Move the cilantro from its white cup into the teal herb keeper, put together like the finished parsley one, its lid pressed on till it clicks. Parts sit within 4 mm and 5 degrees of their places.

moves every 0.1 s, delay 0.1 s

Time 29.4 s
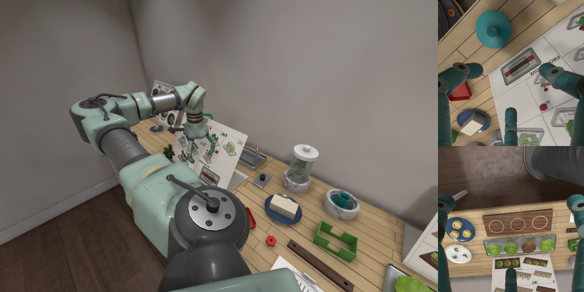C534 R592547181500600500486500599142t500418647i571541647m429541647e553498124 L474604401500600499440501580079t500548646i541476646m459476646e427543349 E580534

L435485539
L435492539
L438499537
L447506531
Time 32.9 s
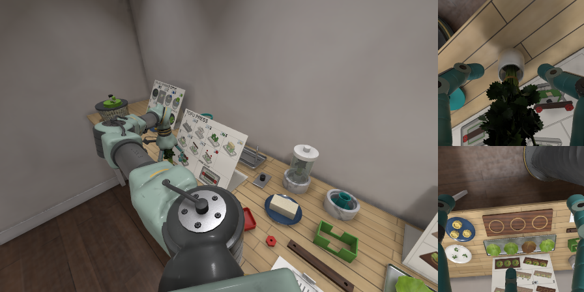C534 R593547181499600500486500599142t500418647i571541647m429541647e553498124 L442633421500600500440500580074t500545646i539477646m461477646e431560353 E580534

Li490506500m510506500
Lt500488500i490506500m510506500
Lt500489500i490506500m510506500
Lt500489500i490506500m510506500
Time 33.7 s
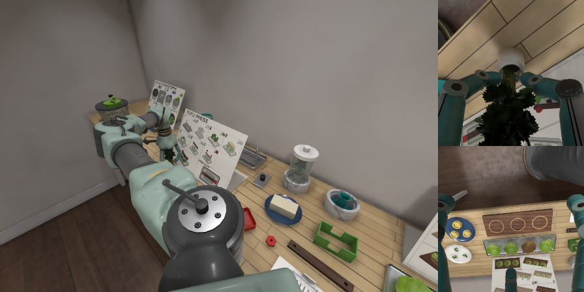C534 R593547181499600500486500599142t500418647i571541647m429541647e554498124 L442633421500600500440500580029t500523646i519489645m481489645e431560353 E580534

L499496499t500494499i496502499m504502499
L499486499
L499474499t500496499i498502500
L499462499i497503499m503502499
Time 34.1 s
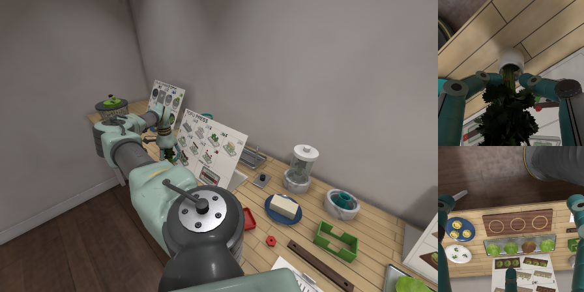C534 R593547181499600500486500599142t500418647i571541647m429541647e554498124 L442630422500600500440500580025t500520646i518489645m482489645e431558353 E580534

L500457498m503503499
L503458496
L507464492
L519472481e489484486
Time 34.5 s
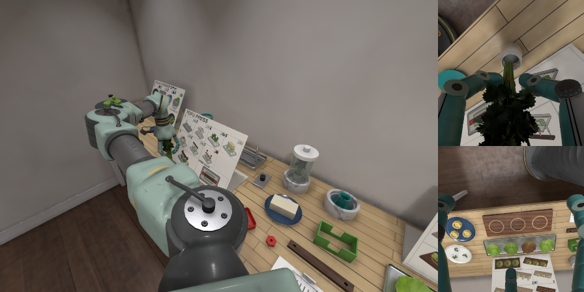C534 R593547181499600500486500599142t500418647i571541647m429541647e554498124 L442618421500600500440500580025t500520645i518490645m482490645e430550352 E580534

L532479469e484491482
L545485458e482493479
L553488452e484496481
L558490449e488497485
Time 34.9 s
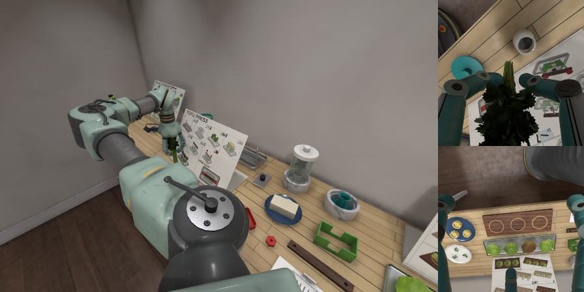C534 R593547181500600500486500599142t500418647i571541647m429541647e554498124 L454612410500600500440500580025t500520645i518490645m482490645e425547346 E580534

L561491449e494501493
L562493451
L564494453
L565494455
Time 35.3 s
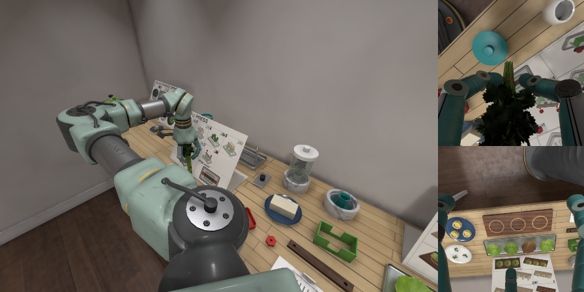C534 R593547181499600500486500599142t500418647i571541647m429541647e554498124 L473611395499600500440499580025t500520645i518490645m482490645e424547345 E580534

L566494456
L567494458e523508526
L568494460e530512532
L570494463
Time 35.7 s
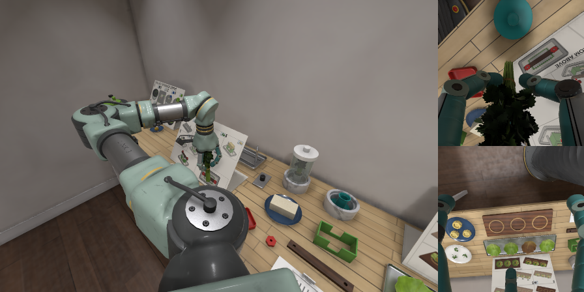C534 R592547181499600500486500599142t500418647i571541647m429541647e553498124 L493609382500600500440500580025t500520645i518490645m482490645e430549352 E580534

L571494466
L573495470
L574495473
L575495477
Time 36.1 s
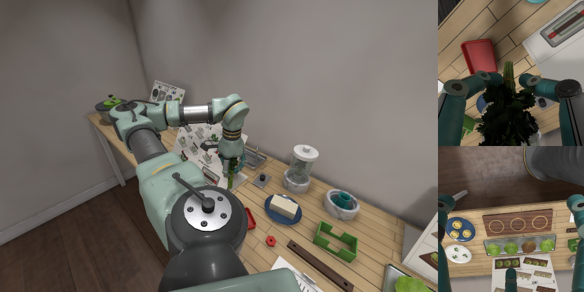C534 R592547181500600500486500599142t500418647i571541647m429541647e553498124 L516608372500600500440500580025t500520645i518490645m482490645e446552365 E580534

L576495480
L577496484
L578496488
L578497492
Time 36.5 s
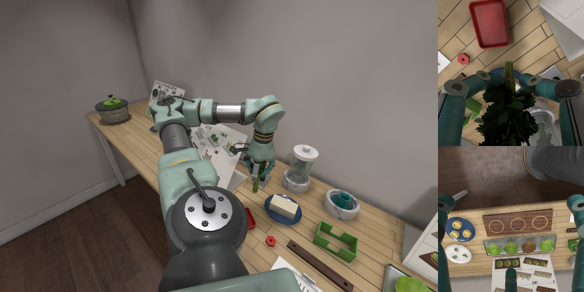C534 R592547181499600500486500599142t500418647i571541647m429541647e553498124 L539607366499600500440500580025t500520645i518490645m482490645e470553375 E580534

L578497495
L578498499
L579498501e582507503
Re502500500 L578499504e580504497
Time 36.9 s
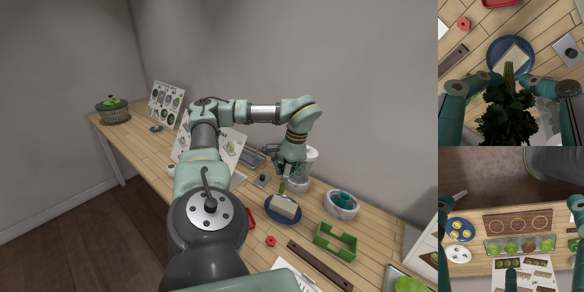C534 R592547181499600500486500599142t500418647i571541647m429541647e553498123 L563607365499600499440500580025t500520645i518490645m482490645e495556378 E580534

L578499506e580501493
L578501507
L578501507
L578502506502500499500
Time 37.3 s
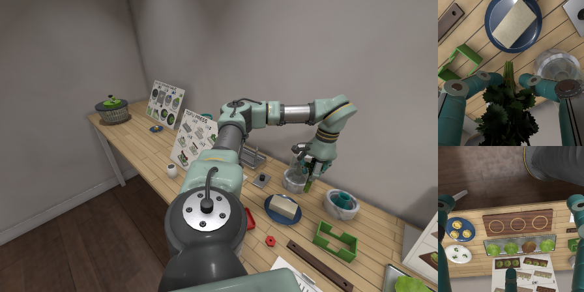C534 R592547181499600500486500599142t500418647i571541647m429541647e552498123 L588607367499600499440500580025t500520645i518490645m482490645e518556374 E580534

L577503504t500496498i498503499m502502499
L576505501
L572506498
L560506495
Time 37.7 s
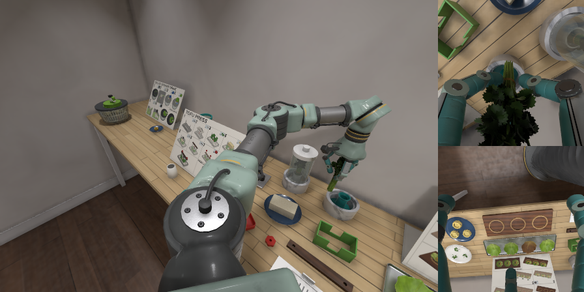C534 R592547181500600500486500599142t500418647i571541647m429541647e552498123 L612609368499600500440500580024t500519645i518491645m482490645e541556363 E580534

L545505493
L527502494
hold
hold
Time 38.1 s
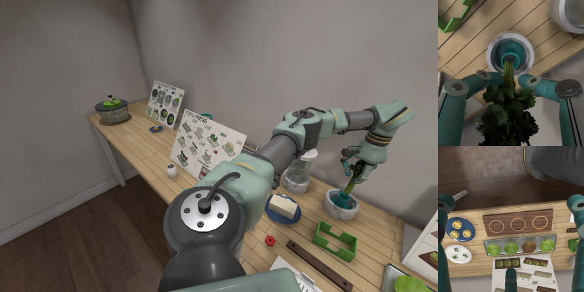C534 R591547181499600500486500599142t500418647i571541647m429541647e552498124 L623611366500600500440499580024t500519645i519491645m482490645e553556354 E580534

hold
L499499500
Lt500497499i497501499
hold
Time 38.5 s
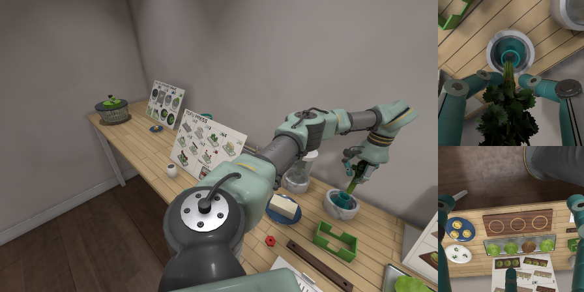C534 R591547181500600500486500599142t500418647i571541647m429541647e552498123 L624611366500600501440499580024t500519645i518491645m482490645e554556354 E580534

L498500499
L497507500501500500500
L496516501502500500500
L496525501
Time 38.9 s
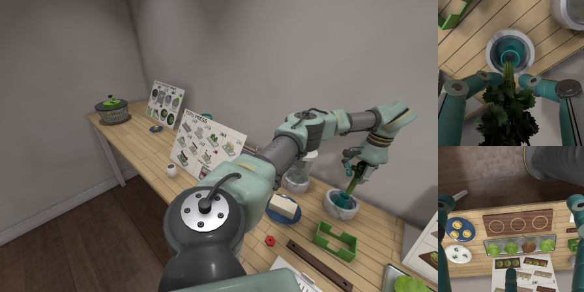C534 R591547181499600500486500599142t500418647i571541647m429541647e552498123 L624613366500600501440499580024t500519645i518490645m482490645e553557354 E580534

L497530501
L498531500
L498532499
L498531498
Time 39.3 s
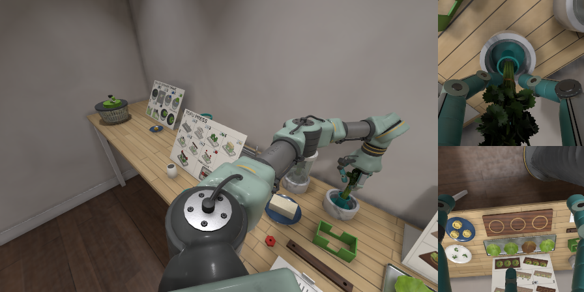C534 R591547181499600500486500599142t500418647i571541647m429541647e552498123 L623622367500600502440498580024t500519645i518490645m482490645e553562354 E580534

L498529499
L498524499
L499517499
L499510499
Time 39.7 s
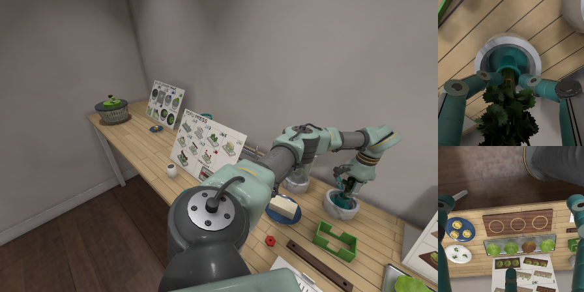C534 R591547181499600500486500599142t500418647i571541647m429541647e552498123 L623631367500600502440498580024t500519645i518490645m482490645e553567353 E580534

hold
hold
hold
hold
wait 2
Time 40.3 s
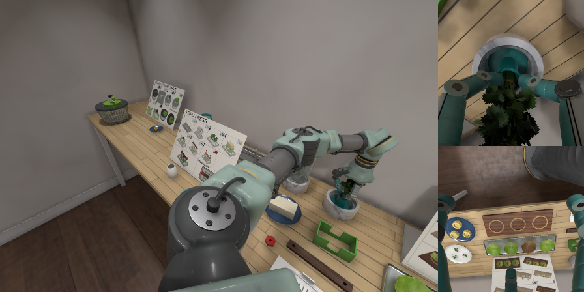C534 R591547181499600500486500599142t500418647i571541647m429541647e552498123 L623632367500600502440498580023t500519645i518490645m482491645e553568353 E580534

L498498499
hold
hold
L498498499
Lt500498500m503501500
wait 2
Lt500498499m502501499
Lt500499500i499500500m501500500
Lt500501500i501500500m499500500
Lt500502500i502499500m498499500
Lt500503500i503498500m497498500
Lt500504500i504498500m496498500
Lt500514500i513492501m487493500
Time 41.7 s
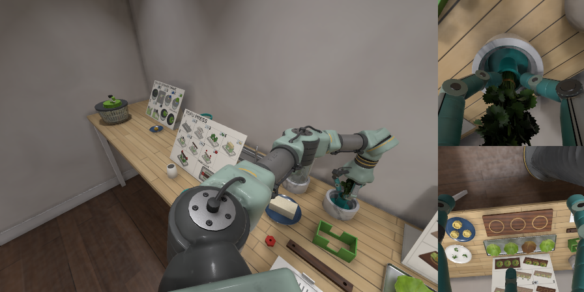C534 R591547181499600500486500599142t500418647i571541647m429541647e552498123 L623632367500600502440498580030t500523646i520489645m480489645e553568353 E580534

Lt500521501i519488502m481489501
Lt500526501i523486501m477486501
Lt500526500i524486500m477486500
Lt500525500i522487500m478487500
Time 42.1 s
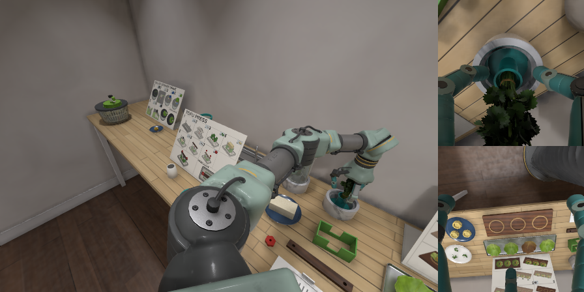C534 R591547181499600500486500599142t500418647i571541647m429541647e552498123 L623632367500600502440498580080t500548647i541476647m459477647e553568353 E580534

hold
hold
hold
hold
